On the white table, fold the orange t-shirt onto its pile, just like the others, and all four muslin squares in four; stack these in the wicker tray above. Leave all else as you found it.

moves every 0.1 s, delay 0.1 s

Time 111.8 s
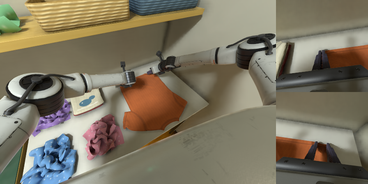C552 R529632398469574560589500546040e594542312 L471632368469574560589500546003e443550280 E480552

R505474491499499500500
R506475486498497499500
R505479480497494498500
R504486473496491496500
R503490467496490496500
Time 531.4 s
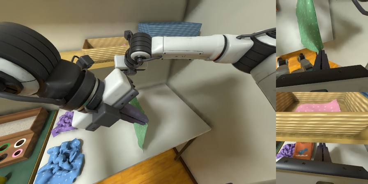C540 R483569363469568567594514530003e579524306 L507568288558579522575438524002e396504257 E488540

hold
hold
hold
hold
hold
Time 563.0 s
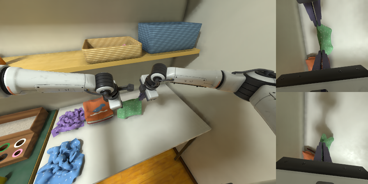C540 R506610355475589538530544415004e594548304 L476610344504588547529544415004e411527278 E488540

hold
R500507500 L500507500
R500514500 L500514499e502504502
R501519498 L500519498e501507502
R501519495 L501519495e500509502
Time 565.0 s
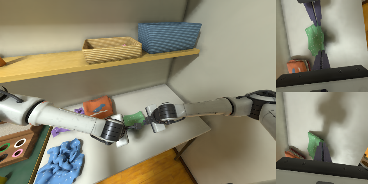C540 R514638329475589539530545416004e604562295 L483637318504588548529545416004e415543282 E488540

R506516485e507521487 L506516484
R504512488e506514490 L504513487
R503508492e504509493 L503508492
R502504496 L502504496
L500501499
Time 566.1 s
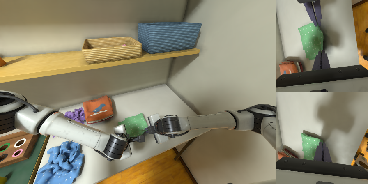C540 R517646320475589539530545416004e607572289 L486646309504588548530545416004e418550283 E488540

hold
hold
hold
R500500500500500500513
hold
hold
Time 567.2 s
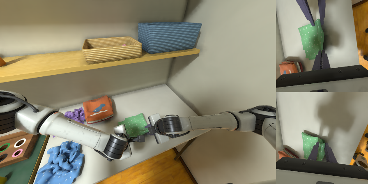C540 R518644319475589539530545416026e608572288 L486646309504588548529545416004e418550283 E488540

R506478491500500500505e508492497
R505482495499497498500
R504487501497494496500
R502491510495491494500
R500492517494488493500
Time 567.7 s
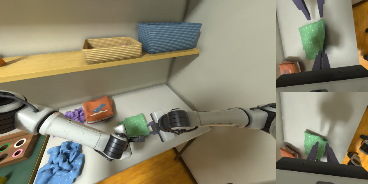C540 R520635316476590536535543417031e611568288 L486645309504588548530545416004e418550283 E488540

R498493522493487492500
R497494526493487492506
R496495527494487492500
R495497526495487492500
R495498522496486493500
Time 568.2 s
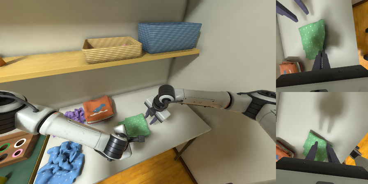C540 R519631329483597519559525424037e603562296 L486646309504588548529545416004e418550283 E488540

R495499518499486493507
R494500515502486494500
R492500514503485494500e483494509
R490501513503485494500e482494509
R489501512504485495500e482496508
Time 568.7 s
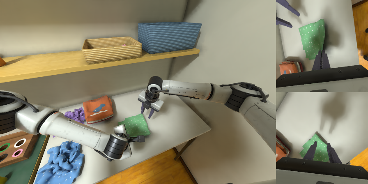C540 R516631339492599514581515443044e591560303 L486646309504588548529545416004e418550283 E488540

R489501510504484495500 Le502496501
R488501510504484495500
R487502509504485495500
R487502508503485495500
R487501508503485495500
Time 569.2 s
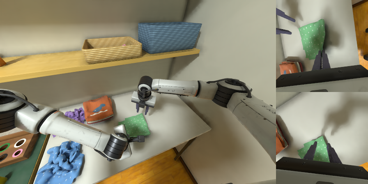C540 R508632345497598519596508473044e581558307 L486646309504588548529545416004e419549283 E488540

R486502508503485496500
R485504506503484498500
R483506505503484499500
R482508504502484499500
R481509503502484499500
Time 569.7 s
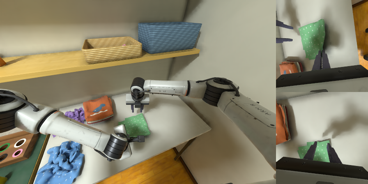C540 R501634349497597523600503501044e573558308 L486646309504588548529545416004e419549283 E488540

R480511502502483499500
R479511501502484500500
R483509501502488500500
R489507500501492500500
R494504499501496500500
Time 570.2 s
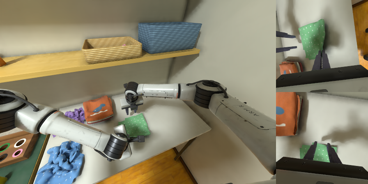C540 R490640350492597524595500531044e566560309 L486646309504588548529545416004e419549283 E488540

R499501500
hold
hold
hold
hold
R500501499500502500500
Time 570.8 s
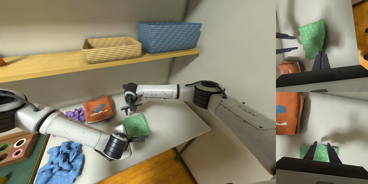C540 R489640350492596525594500533044e565561309 L486646309504588548529545416004e419549283 E488540

R499503499500504499500
R499506498500507498500
R499507498500509498500
R499507497500509498500
R500507497501509498500
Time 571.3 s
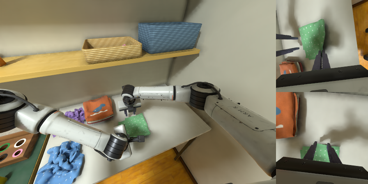C540 R489642349496597525597498523044e561562308 L486646309504588548530545416004e419549283 E488540

R500507498501509498500
R500507499500510498500
R500507499500510498500
R500506499501509498500
R501506499501506498500
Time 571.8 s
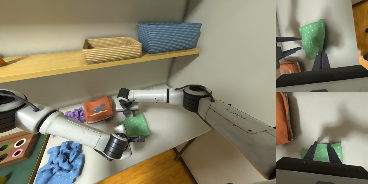C540 R489647348505596526600494503044e555564308 L486646309504588548529545416004e419549283 E488540

R501507500500504499500
R500507500
R500506500
R500505500
R500504500
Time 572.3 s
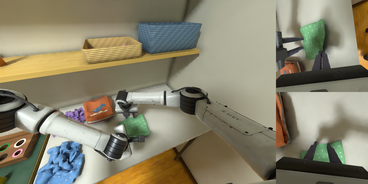C540 R489650348508596526600492498044e553566307 L486646309504588548529545416004e419549283 E488540

hold
hold
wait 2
R501502500500499501503
R502502500500498501512
R502501501
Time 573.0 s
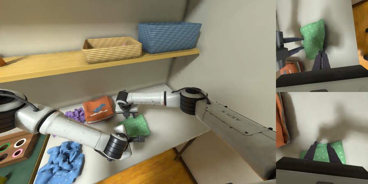C540 R489651348507596526600493498044e553567307 L486646309504588548529545416004e419549283 E488540

R502501501500498500500
R502502500
R503502500500498500514
R503502500499498500500
R502502500499498500500
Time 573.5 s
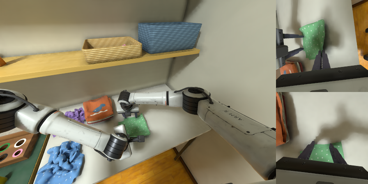C540 R490650348505596527600494502066e556566307 L486646309504588548529545416004e419549283 E488540

R503502500500498500500
hold
hold
R502501500
hold
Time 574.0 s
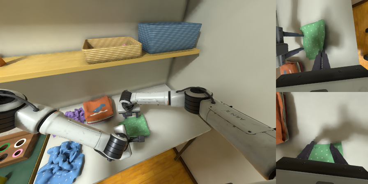C540 R491651348503596527600495505070e557566307 L486646309504588548530545416004e419549283 E488540

hold
R501502500500500501500
R501503500500500502500
R501502500499500502500
hold
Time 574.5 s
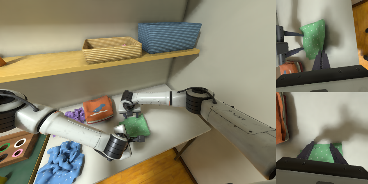C540 R491651349501596527600497505070e559567307 L486645309504588548529545416004e419549283 E488540

R500502500500499500500
R500502500500498500509
R500502500500497500500
hold
R499502500500498500500
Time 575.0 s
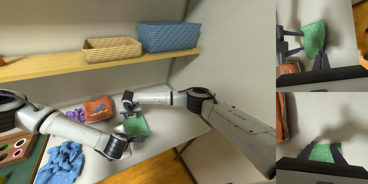C540 R491651349500597526600498507070e559567307 L486646309504588548529545416004e419549283 E488540

R499502499500498500512
R499502499500498500500
R499502499
R499502499500498500500
hold
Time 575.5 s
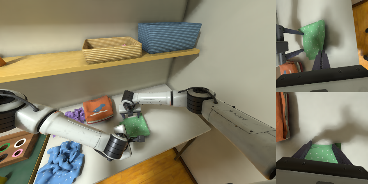C540 R490651348500596527599498510090e560567307 L486646309504588548529545416004e419549283 E488540

hold
R499502499499499500500
R498502499499499500508
R498502499500499500500
R498501498500499500515
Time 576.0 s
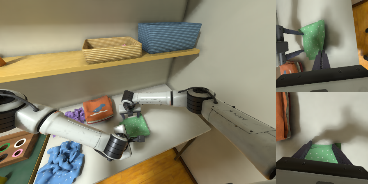C540 R490651348499597526599498512090e560567307 L486646309504588548529545416004e419549283 E488540

R497501498500499500500
R498502499500499499500
R498501499
R498501499500498500500
hold
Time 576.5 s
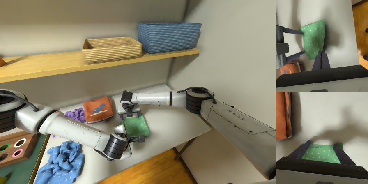C540 R489651348499596526599497514104e559567307 L486645309504588548529545416004e419549283 E488540

hold
hold
R499497499
R499493499
R500487501
R501484500499501500500
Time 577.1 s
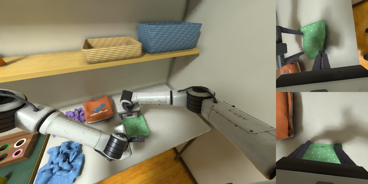C540 R488649347499596526599497515105e559566307 L486646309504588548529545416004e419549283 E488540

R502484499499505501500
R504485499499509502490
R510485498498512502500
R515485497497514503484
R520485496497515503500
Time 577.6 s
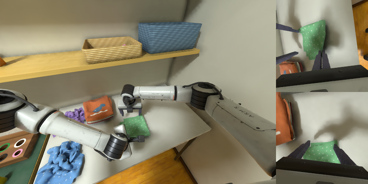C540 R492640346499597524600501500105e562562308 L486645309504588548529545416004e419549283 E488540

R522486495497515503478
R522488494497515503500
R521490493497515504500e524494498
R519493491497514505500
R516496491497514505490
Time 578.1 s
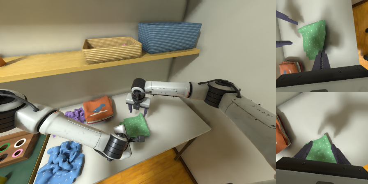C540 R503633343498598520595508471083e575559308 L486646309504588548530545416004e419549283 E488540

R515497490497514506500 L500499501
R515497490497514507500 L499497502
R515497489497514507500 L499496502
R514498488498513507492 L499497502
R513498487498513507500 L499496502
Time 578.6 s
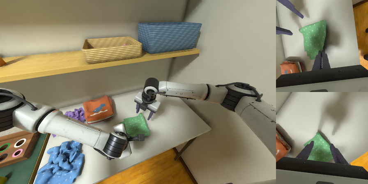C540 R512631337490598516582517446065e588560304 L486644310504588548529545416004e418548283 E488540

R511498486497513507500 L499495502
R510499485497513507500 L499496502
R507499486499514507492 L499496503
R506500486501513506500 L499495503
R505501486504513506492 L499494503
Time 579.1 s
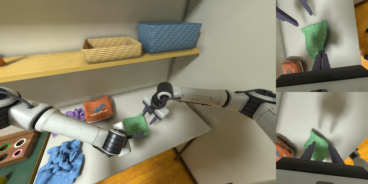C540 R517630329481596518562526426056e601562297 L485642311504588548530545416004e417546283 E488540

R504501485506513507500 L499494503
R504501485506513506500 L499494504
R503501485505513506500 L499493504
R502501485505512506500 L498493504
R501501487504510505500 L498495503
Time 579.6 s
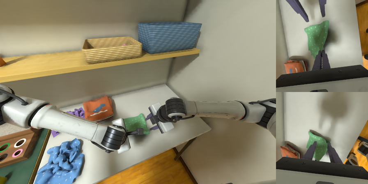C540 R519631321476591534539541417048e609566290 L485638313504588548530545416004e416544282 E488540

R500501491503507503500e502504497 L499497503
L500498502
hold
R500500500500500500500
hold
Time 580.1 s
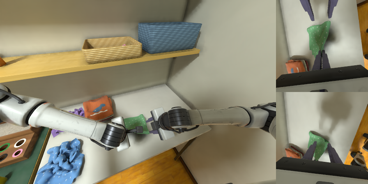C540 R519631318475589539530545416048e611568288 L485637314504588548530545416004e416543282 E488540

hold
R499504497
R497507495
R496510494
R496513493
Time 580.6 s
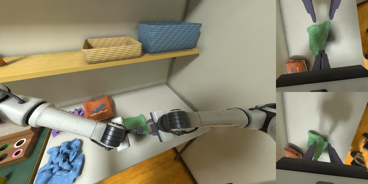C540 R518633317475588540530546416048e610569288 L485637314504588548529545416004e416543282 E488540

R496513495
R497512498
R499512499
R499512501
R498511502
